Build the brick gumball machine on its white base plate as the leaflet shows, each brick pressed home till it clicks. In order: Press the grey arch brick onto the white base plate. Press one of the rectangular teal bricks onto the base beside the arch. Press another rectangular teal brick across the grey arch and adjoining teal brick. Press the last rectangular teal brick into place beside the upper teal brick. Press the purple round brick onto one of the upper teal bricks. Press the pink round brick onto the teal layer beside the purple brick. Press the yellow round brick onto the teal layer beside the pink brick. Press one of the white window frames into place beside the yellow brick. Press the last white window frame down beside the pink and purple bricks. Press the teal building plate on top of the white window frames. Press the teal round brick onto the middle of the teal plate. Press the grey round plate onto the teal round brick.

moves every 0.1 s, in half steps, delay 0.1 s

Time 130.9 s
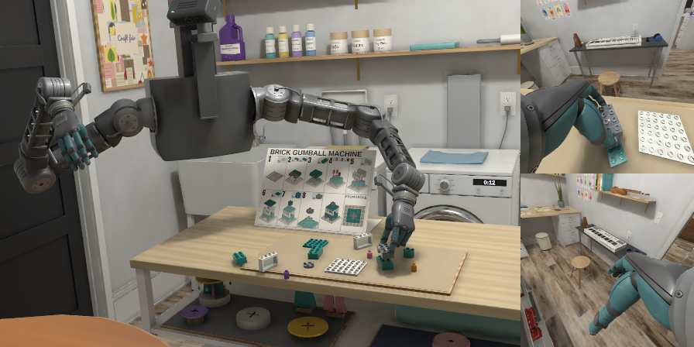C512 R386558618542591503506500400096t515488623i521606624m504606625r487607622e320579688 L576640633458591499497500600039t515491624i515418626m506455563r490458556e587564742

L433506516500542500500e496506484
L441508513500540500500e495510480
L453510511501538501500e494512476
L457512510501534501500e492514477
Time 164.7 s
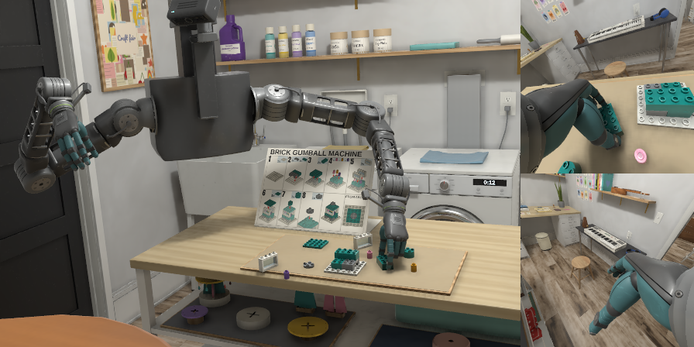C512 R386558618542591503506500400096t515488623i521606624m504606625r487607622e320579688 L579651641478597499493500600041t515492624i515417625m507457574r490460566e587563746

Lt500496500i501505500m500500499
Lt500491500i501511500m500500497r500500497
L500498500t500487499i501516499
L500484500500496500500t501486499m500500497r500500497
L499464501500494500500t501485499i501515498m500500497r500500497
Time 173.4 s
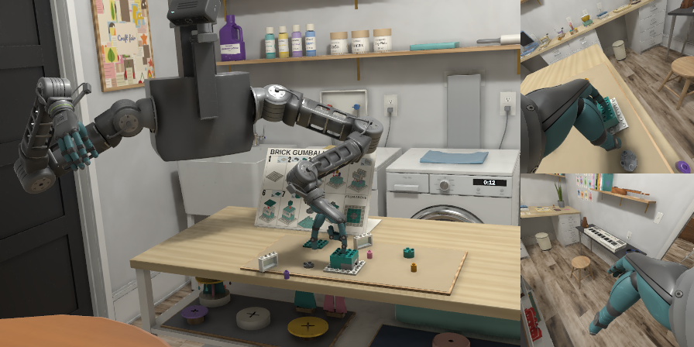C512 R386558618542591503506500400096t515488623i521606624m504606625r487607622e320579688 L540639643486597482410495543047t515496625i513413626m507457574r490460566e582574731

Li501498500
Li502496500
Lt500498500i502500500
L493494501496498501500t500489500i501508500
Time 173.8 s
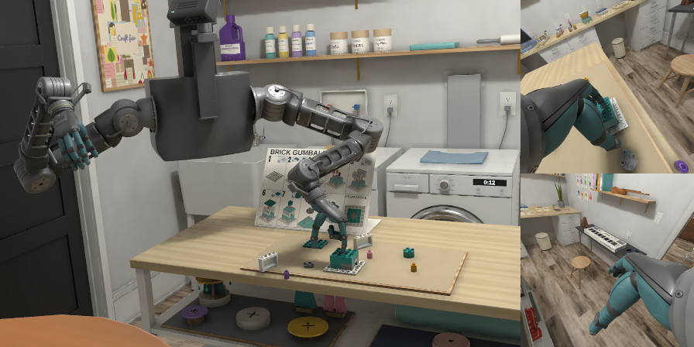C512 R386558618542591503506500400096t515488623i521606624m504606625r487607622e320579688 L540638642485597483410493543047t515496625i514412626m507457574r490460566e582573731

L481488504491494503500i500509500
L459486508486488502500t500490500i500509500
L439488510480484502500t500491500i500512500
L417494514476482503500t500491500i500507500
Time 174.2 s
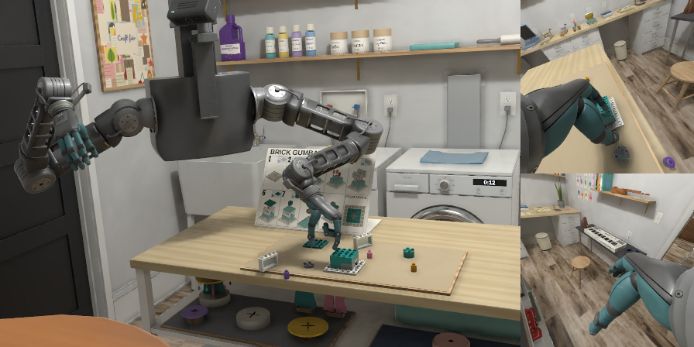C512 R386558618542591503506500400096t515488623i521606624m504606625r487607622e320579688 L534636643485596475408495538030t515484625i515423626m507457574r490460566e581575731

L405500518472480505500t500492500i500507500e463552463
L407512515472480505500t501495499i501510498m500500499r500500499e455558460
L420522508476480503500t500499500i500503500m499500500r500501500e450558464
L443536498483484502500t500499500r500500501e456550473
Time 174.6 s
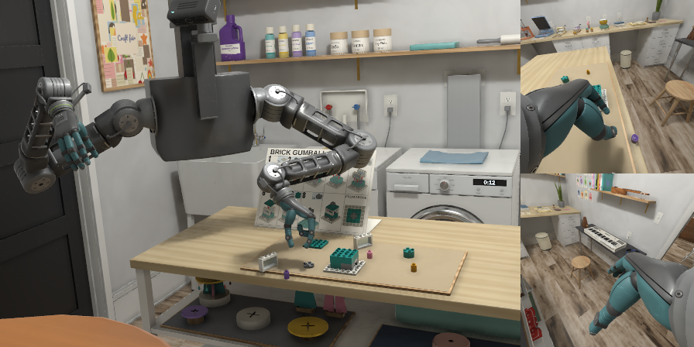C512 R386558618542591503506500400096t515488623i521606624m504606625r487607622e320579688 L517636645487589456404499526015t515475624i515434625m507457574r490460566e575584725

L464544490489490502500i500497500m500500501r500500501
L482544487493496501500
L493536487496498501500
L499522493
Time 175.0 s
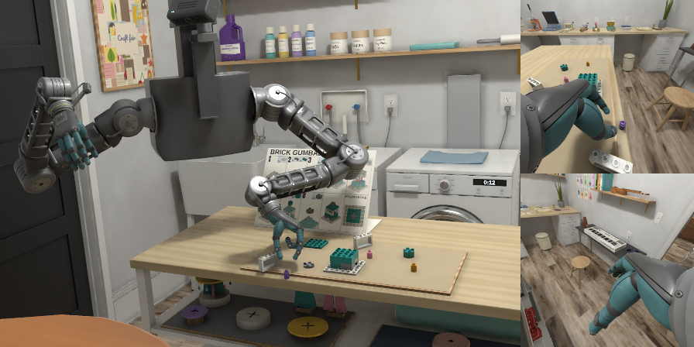C512 R386558618542591503506500400096t515488623i521606624m504606625r487607622e320579688 L510644643489585448402499520016t515475625i516432625m506457575r490460567e567593721

hold
hold
hold
L498508489
L494518476501500499500
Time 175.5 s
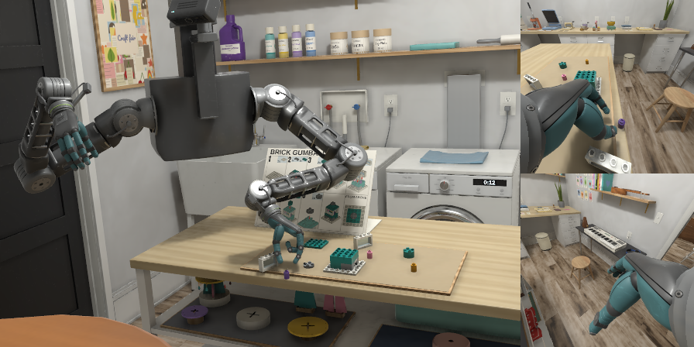C512 R386558618542591503506500400096t515488623i521606624m504606625r487607622e320579688 L510646643489585448402499520016t515475625i516432625m506457575r490460567e566594721

L493526469
L494528470
L495526477499498499500
L498520486e489504485
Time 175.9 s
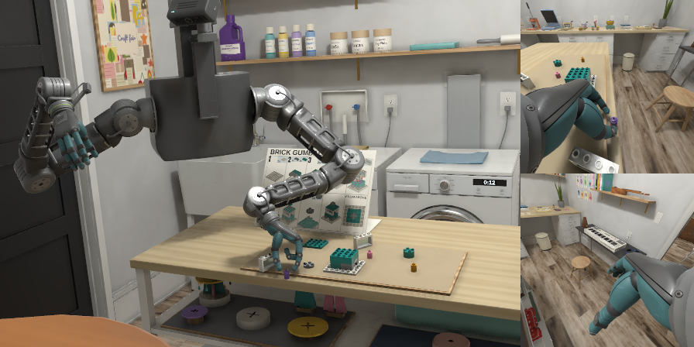C512 R386558618542591503506500400096t515488623i521606624m504606625r487607622e320579688 L509651638489585449402500520016t515475625i516432625m506457575r490460567e563596718

L497510494500500500500
hold
L501500499
hold
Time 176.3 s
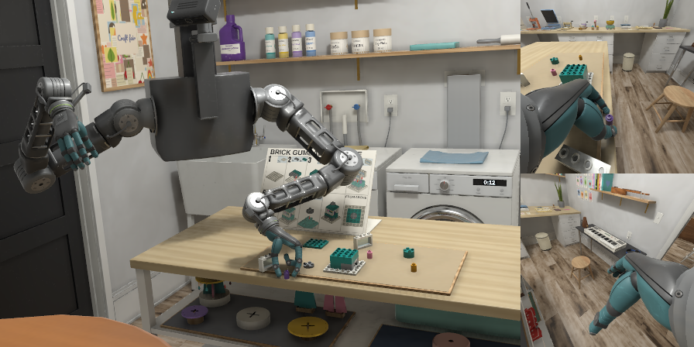C512 R386558618542591503506500400096t515488623i521606624m504606625r487607622e320579688 L508653636490585448402500519016t515475625i516432625m506457575r490460567e561596716

hold
hold
Lt500494500i500504500
hold
Lt500494500
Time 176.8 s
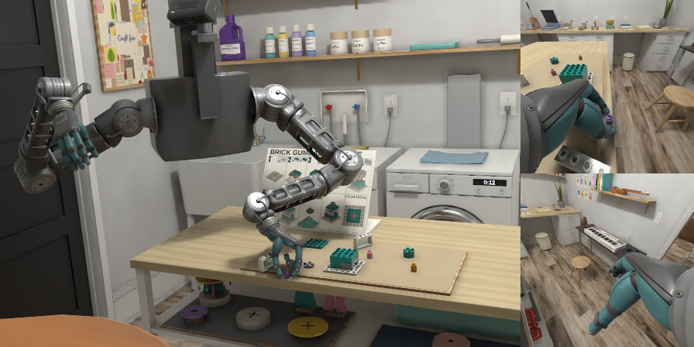C512 R386558618542591503506500400096t515488623i521606624m504606625r487607622e320579688 L508653636490585448402500519012t515472625i516434625m506457575r490460567e561596716

Lt500495500i500504500
Lt500495500i500504500
Lt500495500i500504500
Lt500497500
